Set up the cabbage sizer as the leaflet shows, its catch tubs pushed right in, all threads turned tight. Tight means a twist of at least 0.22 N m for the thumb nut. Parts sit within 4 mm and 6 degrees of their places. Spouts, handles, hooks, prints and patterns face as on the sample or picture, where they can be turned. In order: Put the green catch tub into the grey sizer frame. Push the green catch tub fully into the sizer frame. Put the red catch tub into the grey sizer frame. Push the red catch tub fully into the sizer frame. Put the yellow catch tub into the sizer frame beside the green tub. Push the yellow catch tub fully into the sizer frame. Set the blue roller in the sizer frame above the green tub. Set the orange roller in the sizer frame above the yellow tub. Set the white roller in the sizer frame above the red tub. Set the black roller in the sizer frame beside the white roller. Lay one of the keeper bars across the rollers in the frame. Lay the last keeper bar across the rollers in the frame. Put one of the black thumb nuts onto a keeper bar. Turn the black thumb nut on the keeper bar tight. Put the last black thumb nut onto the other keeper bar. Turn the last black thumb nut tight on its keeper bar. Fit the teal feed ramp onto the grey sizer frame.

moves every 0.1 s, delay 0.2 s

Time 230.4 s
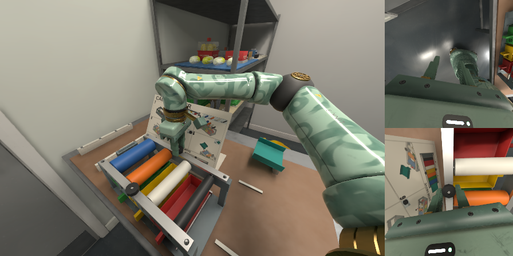C533 R489578332501600500443500418030e561526330 L392554259500600501590500543044e373524193 E472533

R500500499500552500500
R500500499500552500500e499511502
R500500499499552500500
R500500499499550499500
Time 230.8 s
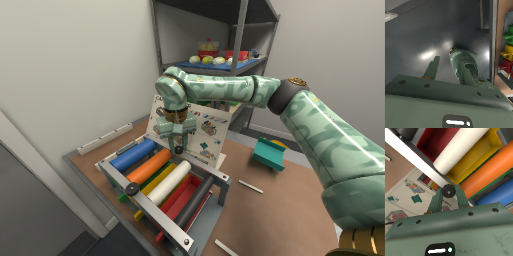C533 R489578332501600500402501480030e561530330 L392554259500600501590500543044e373524192 E472533

R500500499500544499500
R500500499500538499500
R500500500500535499500
R500500500500535500500
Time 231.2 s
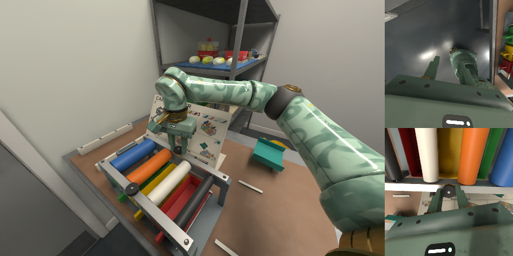C533 R488578332501600500411500546031e560533331 L392554259500600501590500543044e373524193 E472533

R500500500500534500500
R500500500500531499500
R500500500500521500500
hold
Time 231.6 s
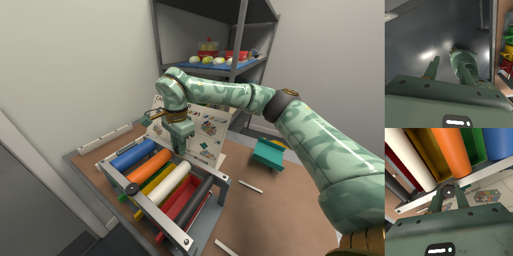C533 R489578332501600500447500585029e560536331 L392554259500600501590500543044e373524193 E472533

hold
R500500500500503500507
hold
hold
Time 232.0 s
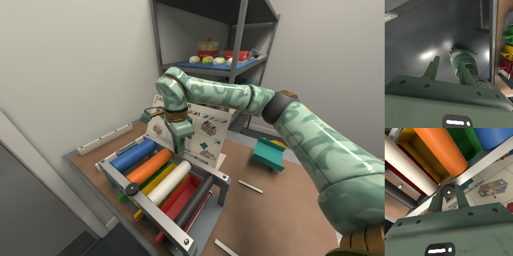C533 R488578332500600500453500588029e560536331 L392554259500600501590500543044e373524193 E472533

R500499500500502500510
hold
hold
R500497499
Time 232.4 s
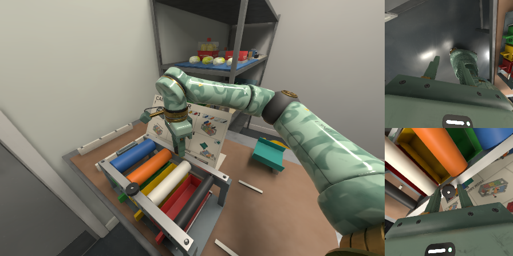C533 R489578332500600500454500589039e560536331 L392554259500600501590500543044e373524193 E472533

R500490499
R501483499
R507478500
R516478500
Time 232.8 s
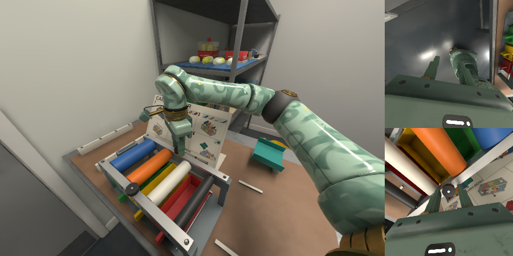C533 R488575332500600500455500589039e560534331 L392554259500600501590500543044e373524193 E472533

R531485501
R544494502
R551499502
R554500502
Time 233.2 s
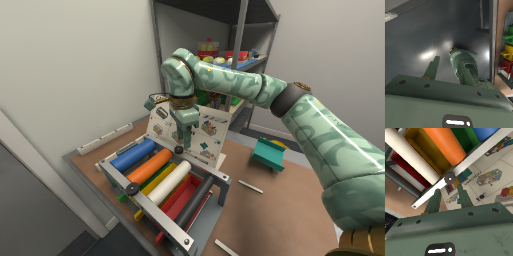C533 R498568333500600500455500589039e571530329 L392554259500600501590500543044e373524193 E472533

R554500502
R555500502499502499490
R555500501499508500500
R555500502499513501500
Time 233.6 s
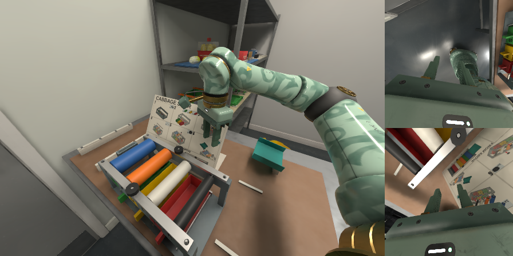C533 R521568334500600500455500589036e593532322 L392554259500600501590500543044e373524193 E472533

R555499502499516501500
R554499502499518502500
R554500502499519502500
R554501504500520502500
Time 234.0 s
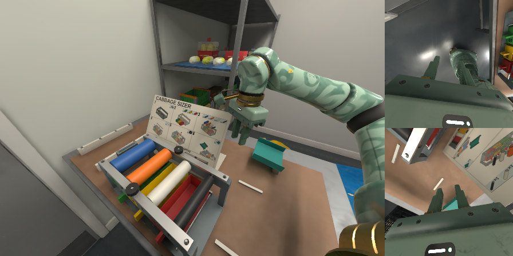C533 R547568335497600498477501597029e612536308 L392554259500600501590500543044e373524193 E472533

R553504507500520501500
R552507511500520501500
R550513517500519502500
R546518522500519502500
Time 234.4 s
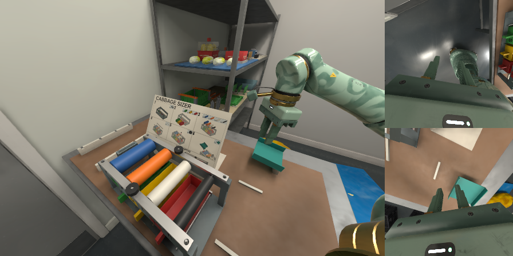C533 R569569338493600500506501600029e623541293 L392554259500600501590500543044e373524193 E472533

R541523528501520501500
R535526532501519501500
R529528533501518501500
R524527531502517501500
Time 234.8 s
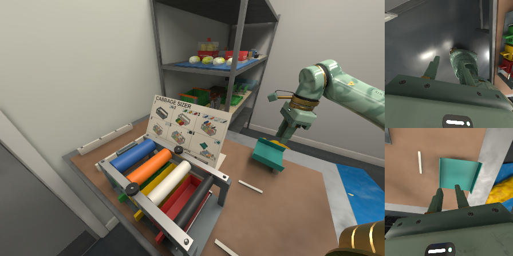C533 R585577348490600502530501595029e626543287 L392554259500600501590500543044e373524193 E472533

R518520525502513501500
R513514517502509501500
R507509510501506500500
R504505506
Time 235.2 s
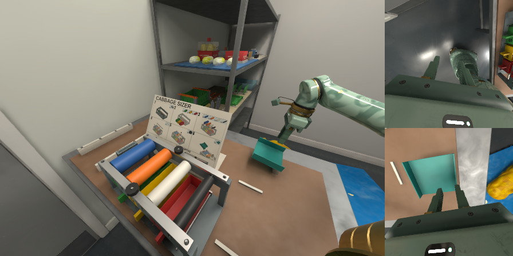C533 R594587359489599505550501587029e625544289 L392554259500600501590500543044e373524192 E472533

R502501503501501500500
R501500501
hold
hold
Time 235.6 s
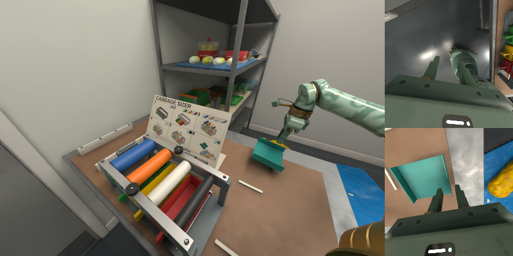C533 R596589362489599507553500585029e625544289 L392554259500600501590500543044e373524193 E472533

R500508500500501499500
R500516500e501504499
R500520500e501505498
R501521500e501503498
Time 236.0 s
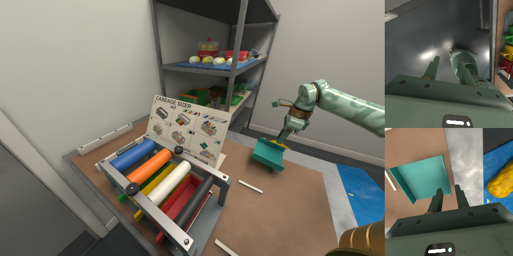C533 R596591362490599507554500584029e625544289 L392554259500600501590500543044e373524193 E472533

R500515500501500500500e501501499
R500508499e500500499
R500503499e500500500
Re500500500
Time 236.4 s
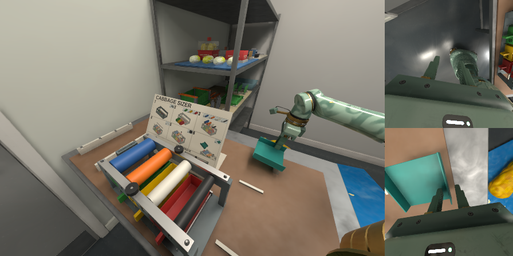C533 R596598362490599507554499584029e626544288 L392553258500600501590500543044e373524192 E472533

hold
R500499500500500500470
hold
hold
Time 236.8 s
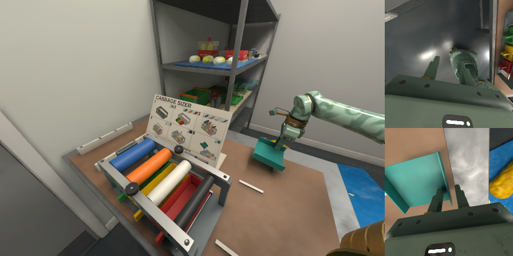C533 R596599362490599507554499584029e626544288 L392553258500600501590500543044e373524192 E472533

hold
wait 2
R501493500
R501486500
R500480499
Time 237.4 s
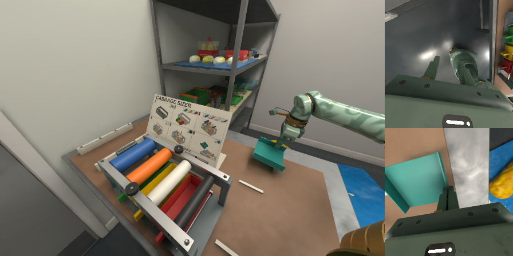C533 R596598362490599508554499584002e626544288 L392553258500600501590500543044e373524192 E472533

R500479499
R500479499
R499480500
R497479500
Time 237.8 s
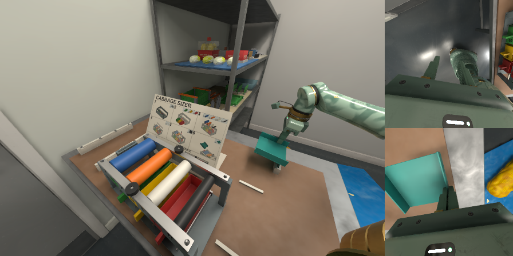C533 R596589362490599507554499584002e625543289 L392553258500600501590500543044e373524192 E472533

R494477499
R487471499
R480465499
R475459499500500501500
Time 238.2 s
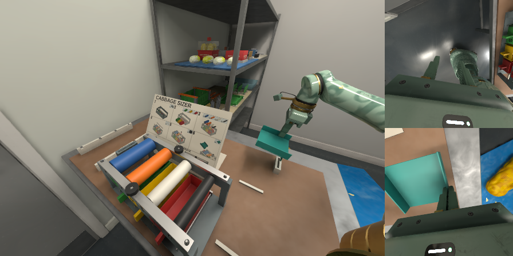C533 R592577362490599508554499584002e624542291 L392553258500600501590500543044e373524192 E472533

R472455499e488490520
R471453499500501501500e485486521
R470453499501502501500
R468455499
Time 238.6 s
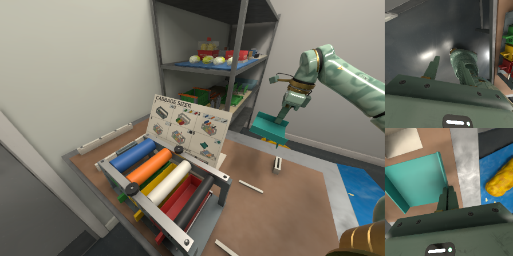C533 R582561362489599508555499584002e619539300 L392554259500600501590500543044e373524193 E472533

R464458499500500501500e480474518 Le501501500
R459463499500501502500e480467513
R456467497e479470512
R452476497501501501500e477476513
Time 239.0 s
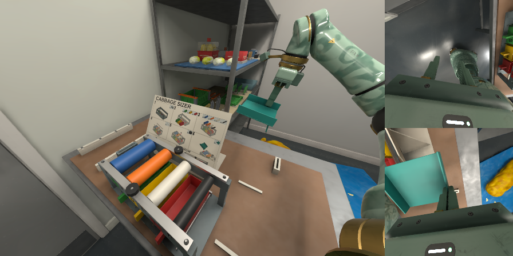C533 R564541361488599509557499582002e610528308 L392554259500600501590500543044e373524193 E472533

R449483498e474481515
R447491498501501502500e472488517
R445497499
R445499498
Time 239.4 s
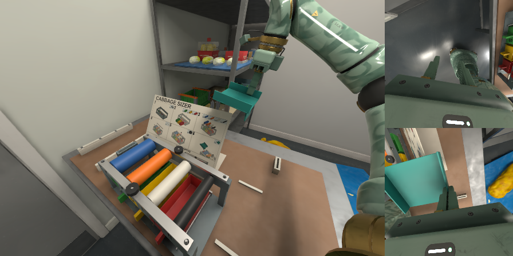C533 R544535361488599511558498582002e598519314 L392554259500600501590500543044e373524193 E472533

R445499498
R445500498
R444500498
R445500498
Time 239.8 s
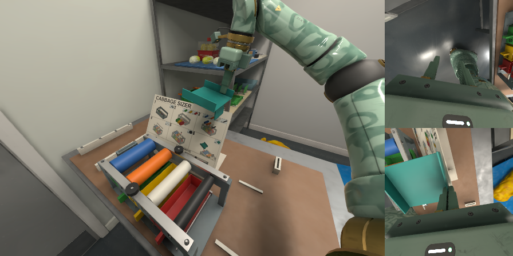C533 R520535360487599511558498581002e583516322 L392554259500600501590500543044e373524193 E472533

R445500498
R445501498
R445503498
R446507498
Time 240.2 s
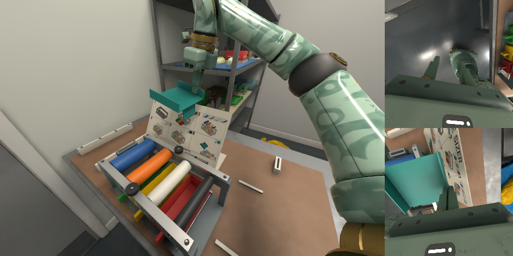C533 R497535359487599511558498581002e563514326 L392554259500600501590500543044e373524193 E472533

R446511499
R447516499
R449520499
R451525499
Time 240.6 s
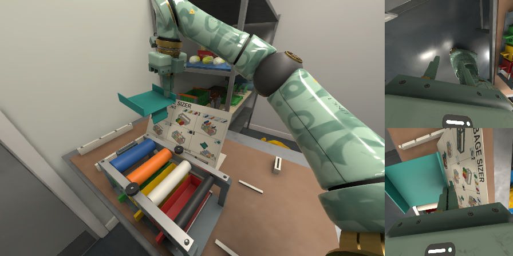C533 R471541358487599511558498582002e542515325 L392554259500600501590500543044e373524193 E472533

R453528499
R456531499
R461531499
R472528500
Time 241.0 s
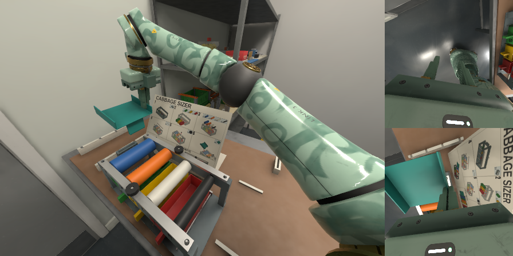C533 R453551357487599511558498582002e522520320 L392554259500600501590500543044e373524193 E472533

R484524500
R494517500
R499511501
R500506501
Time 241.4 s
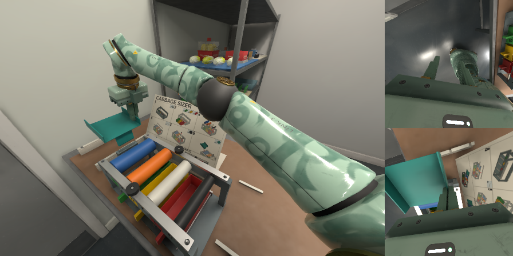C533 R445561357487598512558498582002e514526318 L392554259500600501590500543044e373524192 E472533

R500503500
R501501499
hold
hold
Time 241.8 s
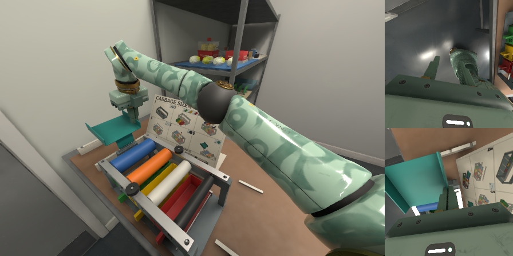C533 R444563357486598512558498582002e515527318 L392554259500600501590500543044e373524192 E472533

hold
R500502498500501501500
R500504497
R500505498499500501500
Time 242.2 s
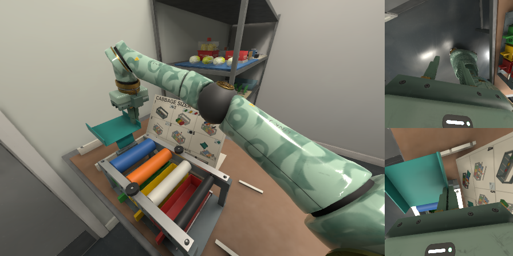C533 R444564357486598512558499581002e515528319 L392554259500600501590500543044e373524193 E472533

R500505499
R500505499
R500503499
hold
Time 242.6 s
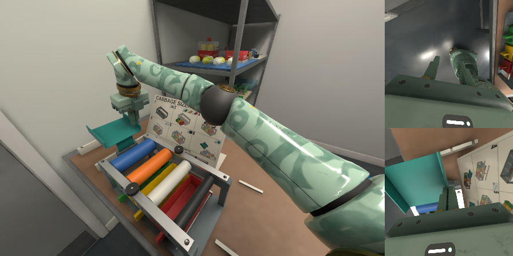C533 R444566356485598511558500581002e516530320 L392554259500600501590500543044e373524192 E472533

R501500500
hold
hold
R500504499
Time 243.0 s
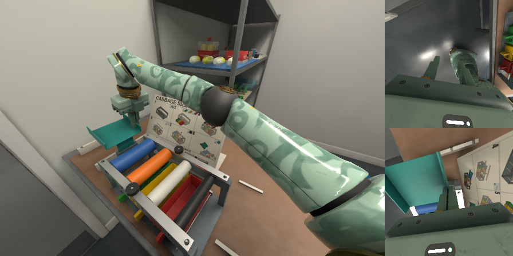C533 R444567356485598511558500581002e516530320 L392554259500600501590500543044e373524192 E472533

R500509499
R500512500
R501511500
R500509500
